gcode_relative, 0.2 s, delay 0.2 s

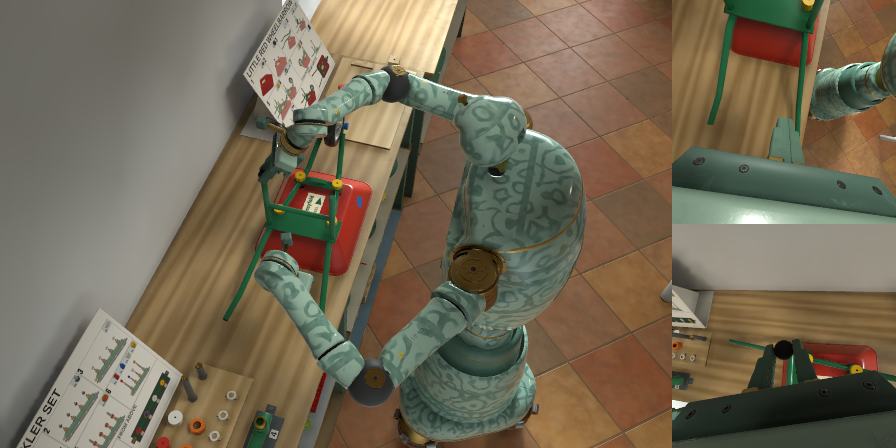R 620 66 1147, 54 16 -83, 28 -96 0, 24. L 470 288 1044, 0 -42 -91, -100 1 -1, 0. Base. Camera 140 1039 2391, 17 -57 -80, -96 -29 0

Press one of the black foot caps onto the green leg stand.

T1 G91 G1 X-0.2 Y-0.6 Z0.0 A0.0 B0.0 C0.0 S0.0
